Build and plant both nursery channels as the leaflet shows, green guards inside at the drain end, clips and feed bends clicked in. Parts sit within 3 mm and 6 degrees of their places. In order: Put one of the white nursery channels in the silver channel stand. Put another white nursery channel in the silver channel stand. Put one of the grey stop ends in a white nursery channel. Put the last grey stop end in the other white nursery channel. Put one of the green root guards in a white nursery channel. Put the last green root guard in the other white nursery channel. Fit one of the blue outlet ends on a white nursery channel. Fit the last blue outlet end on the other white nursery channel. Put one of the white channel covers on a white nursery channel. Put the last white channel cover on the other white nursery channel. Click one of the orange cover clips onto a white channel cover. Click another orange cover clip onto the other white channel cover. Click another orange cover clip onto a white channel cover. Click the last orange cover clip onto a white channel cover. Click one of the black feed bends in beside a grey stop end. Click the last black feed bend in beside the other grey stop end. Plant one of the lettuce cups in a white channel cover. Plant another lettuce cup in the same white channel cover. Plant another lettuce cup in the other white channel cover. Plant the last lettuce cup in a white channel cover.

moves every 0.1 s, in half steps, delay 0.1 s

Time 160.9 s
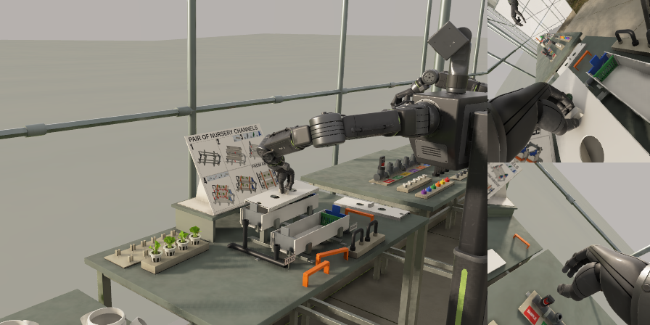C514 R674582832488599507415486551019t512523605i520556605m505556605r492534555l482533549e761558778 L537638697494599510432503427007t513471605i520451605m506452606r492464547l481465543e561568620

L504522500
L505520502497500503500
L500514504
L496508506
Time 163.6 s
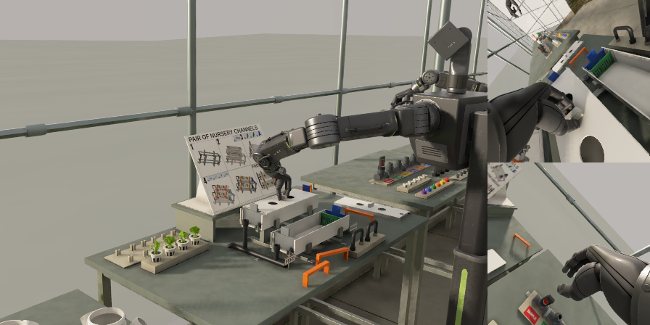C514 R674582832488599507415486551019t512523605i520556605m505556605r492534555l482533549e761558778 L536644699497600503432500426011t513474605i520450606m507450606r492464547l481465543e559571627

Lt500508500i500493500m500491500r500500502l501502502
Lt500509500m499492500r500501503l500501502
Li500494500m498495500r500502506l500501504
Lt499504500i500498500l500501502
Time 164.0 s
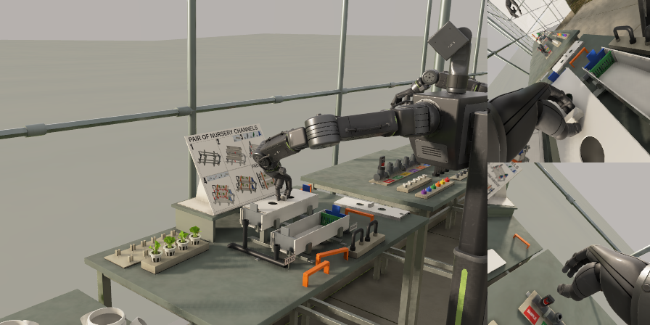C514 R674582832488599507415486551019t512523605i520556605m505556605r492534555l482533549e761558778 L536644699497600503432500426026t513481605i520443605m507442605r492465549l482466544e559571627

L502484499t499500500i500498500m499499500r500500503l501502503
L504456499t500498500i500498500r500500502l501501503
L517428510500498500500
L540412529499492498500r500500502
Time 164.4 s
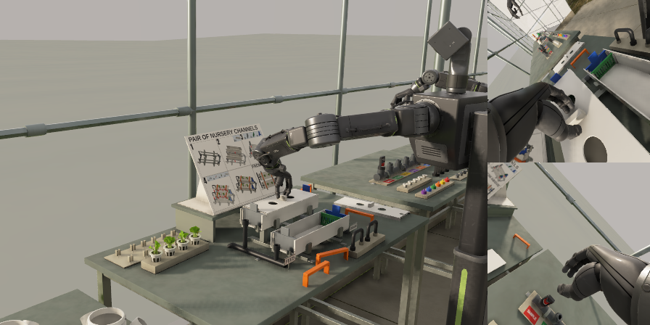C514 R674582832488599507415486551019t512523605i520556605m505556605r492534555l482533549e761558778 L536641699497600503432500426028t513482605i520441605m506441605r492466554l482468548e559570627

L569420554497480497500i500501500l500500501
L601442580496466495500i500501500
L623472597495452493500e491486516
L633498606497442493500e486486536
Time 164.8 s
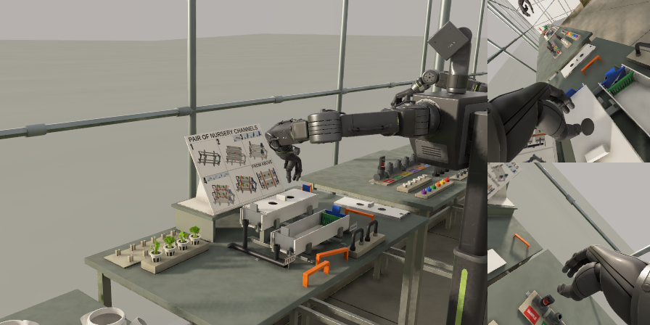C514 R674582832488599507415486551019t512523605i520556605m505556605r492534555l482533549e761558778 L548629708498600500442499418027t513481604i520441605m506441605r492466555l482467550e560567624

L636516609498434490500
L638528606500432489500
L638532606500432489500
L639534606502432488500
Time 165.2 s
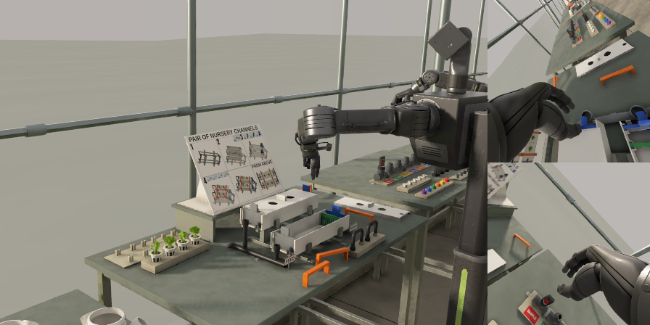C514 R674582832488599507415486551019t512523605i520556605m505556605r492534555l482533549e761558778 L573632728504600497481498402027t513481605i520441605m506441605r492466556l482467550e556565637

L638534608504432490500
L639534610506430489500e507570657
L637534611506428489500e525578671
L636534609507428491500e550588678
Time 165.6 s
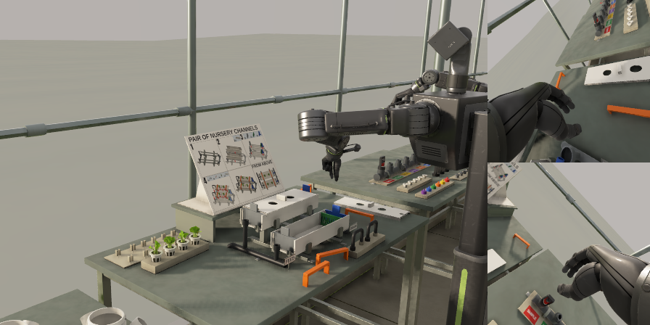C514 R674582832488599507415486551019t512523605i520556605m505556605r492534555l482533549e761558778 L593637744509600500515498401027t513481605i520441605m506441605r492466556l482467550e555571655

L636538607507428491500e574588679
L637542605507428491500e599570682
L635550601508432493500e618538681
L629560597509436494500e637532665
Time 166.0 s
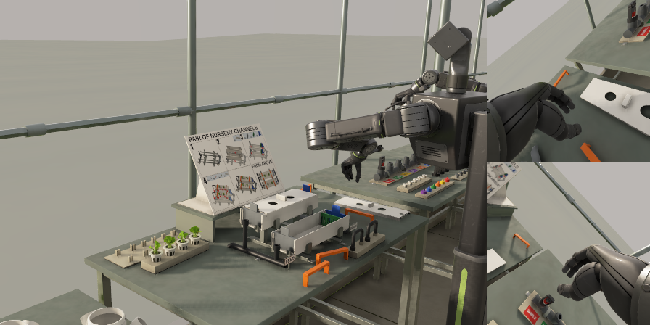C514 R674582832488599507415486551019t512523605i520556605m505556605r492534555l482533549e761559778 L616644763514599507554499416027t513481605i520441605m506441605r492466556l482467550e565584685

L617574587507448497500e640544629
L598584573506460498500e634564586
L570588552504474499500e610580542
L542584530504486499500e582588506
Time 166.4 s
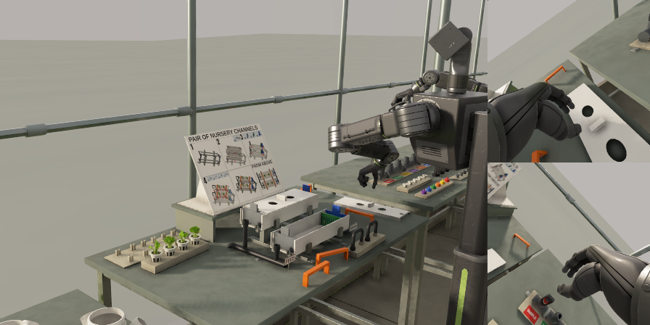C514 R675583832488599507415486551019t512523605i520556605m505556605r492534555l482533549e761559778 L635656778513598515576500435027t513481605i520441605m506441605r492466556l482467550e588591708

L520574511e556582484
L507556501e536562481
L503536497e523538487
L500520496
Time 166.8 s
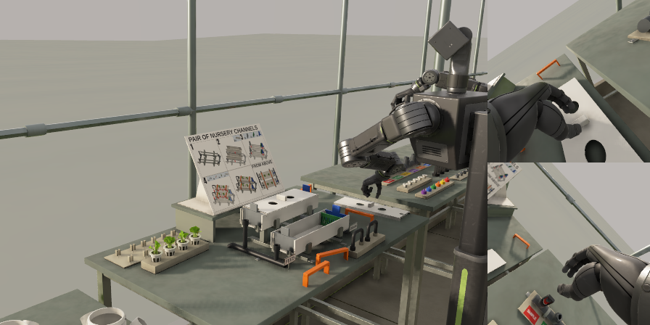C514 R674582832488599507415486551019t512523605i520556605m505556605r492534555l482533549e761558778 L639668781513598516579500438027t513481605i520441605m506441605r492466556l482467550e599606707

hold
L499502496
hold
hold
hold
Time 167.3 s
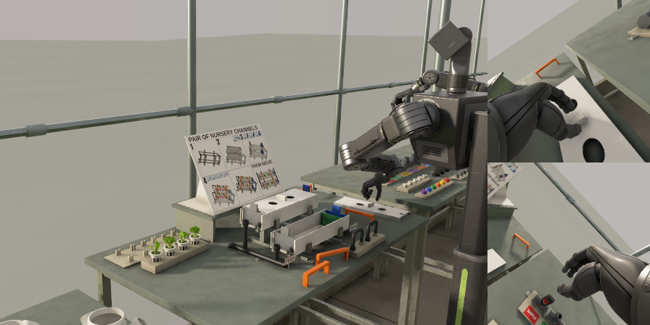C514 R675582832488599507415486551019t512523605i520556605m505556605r492534555l482533549e761558778 L639669781513598516578500438027t513481605i520441605m506441605r492466556l482467550e600607707

hold
L499498496
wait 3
L496518500500498500500e513518495
L494538502e523532488
L494544502e528538484
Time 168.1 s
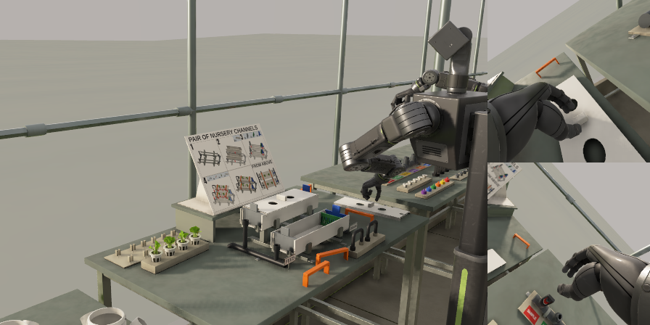C514 R675582832488599507415486551019t512523605i520556605m505556605r492534555l482533549e761558778 L639671781513598516579500438027t513481605i520441605m506441605r492466556l482467550e600607707

L498536501e523530487
L499520498e516520491
hold
hold
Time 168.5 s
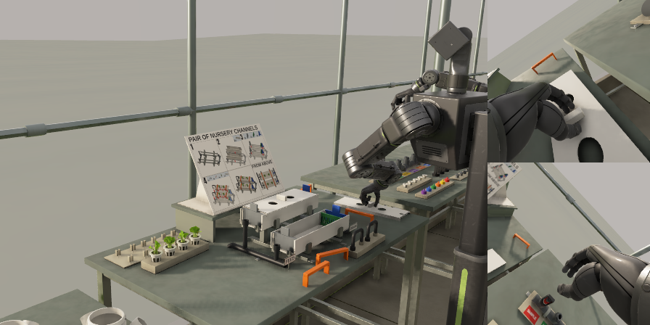C514 R675582832488599507415486551019t512523605i520556605m505556605r492534555l482533549e761558778 L638676782513598516579500439027t513481605i520441605m506441605r492466556l482467550e604612704

hold
Lt500497500i500502500m500503500
Lt500495500i500505500m500505500
Lt500495500
Lt500495500i500505500m500505500
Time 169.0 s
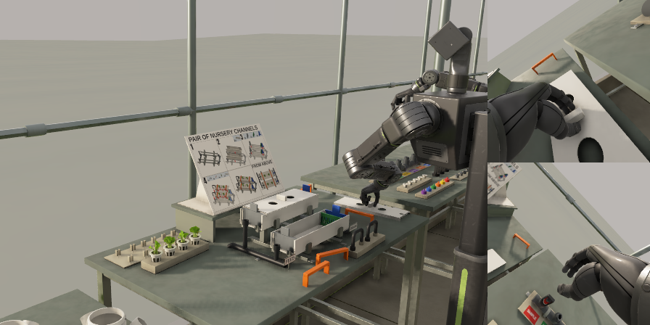C514 R675582832488599507415486551019t512523605i520556605m505556605r492534555l482533549e761558778 L638677782513598516579500439020t513478605i520444605m506444605r492466556l482467550e604613704

Lt500496500i500505500m500505500
Lt500496500i500505500m500505500
L499500496t500495500i500505500m500505500
Lt499500500i500505500m500505500
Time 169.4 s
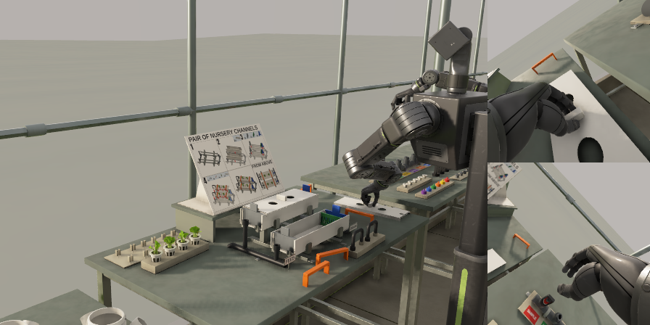C514 R675582832488599507415486551019t512523605i520556605m505556605r492534555l482533549e761558778 L638677782513598516579500439010t513473605i520450605m506450605r492466556l482467550e604613704

Lt500498499i500501499m499500500
Lt500492497i499503498m499502498r500500499
Lt501485495i499504498m499503498r500500497l500500498
Lt502483495i499506498m500506498l501500498
